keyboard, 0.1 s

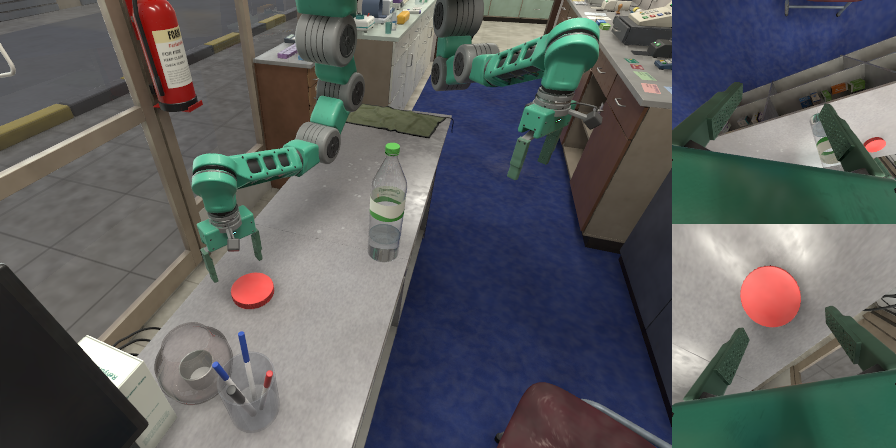R -242 630 631, 0 100 0, -79 0 -62, 104. L 427 426 732, 0 100 0, -82 0 -57, 104. Base. Camera 729, -1 63 78, 100 1 0

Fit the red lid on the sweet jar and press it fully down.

R> d1 f9 w5
